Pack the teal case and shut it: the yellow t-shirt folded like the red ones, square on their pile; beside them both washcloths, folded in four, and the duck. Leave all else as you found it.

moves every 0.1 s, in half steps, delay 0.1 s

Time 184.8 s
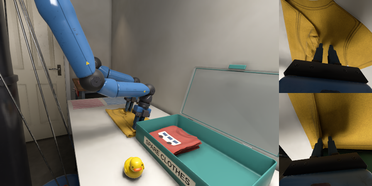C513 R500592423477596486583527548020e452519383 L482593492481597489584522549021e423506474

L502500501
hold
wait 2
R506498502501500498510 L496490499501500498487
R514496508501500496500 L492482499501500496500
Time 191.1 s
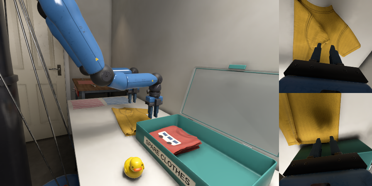C513 R524579437501600500587500550030e460514389 L490575496500600500587500550030e415513470

L522478498
L512488498
hold
hold
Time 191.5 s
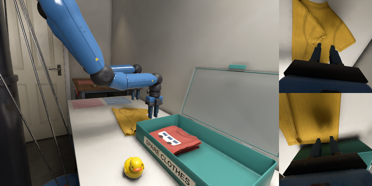C513 R524580437501600500587500550030e460514389 L495569496500600500587500550030e419510471

hold
hold
R504502501 L508504507501502496497
R507504505 L518508514504502491497
R510506508 L529512520507504488500
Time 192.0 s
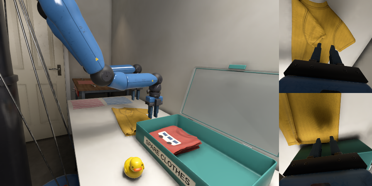C513 R524580437501600500587500550030e461514389 L496570496501600501587499549030e419510471

R513508510500502500500 L537516526509506484500
R515512510 L541516527510506480500
R515512510499502502500 L543516528510506480500
R514510512 L541516527509506482500
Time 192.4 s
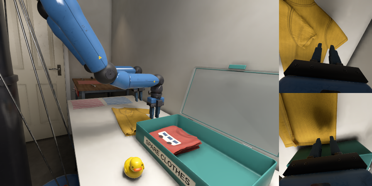C513 R527582440500600500587500549030e464512392 L503573501512599506588486546027e420509472

R514510512500502500500 L541518527507506481500
R515510510 L540518529508506480500
R513510510500502500500 L538514528510506480500
R511506509 L530512521508506486500
